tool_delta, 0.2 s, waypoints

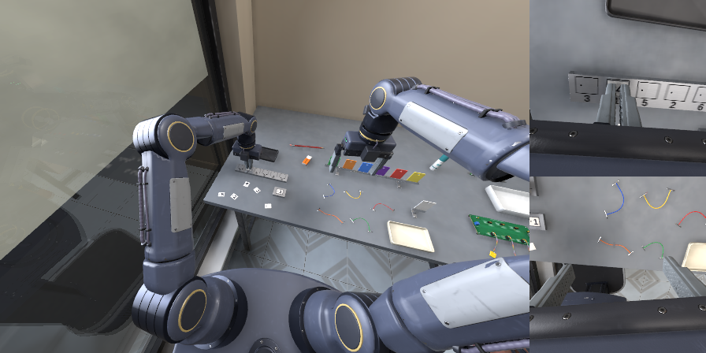R 263 407 355, 0 100 0, 100 0 -10, 110. L -71 601 543, 0 100 0, 96 0 -28, 5. Camera 1428, 0 78 63, 100 0 0

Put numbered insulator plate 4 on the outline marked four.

R500500500500500500500 L500500505500500500503
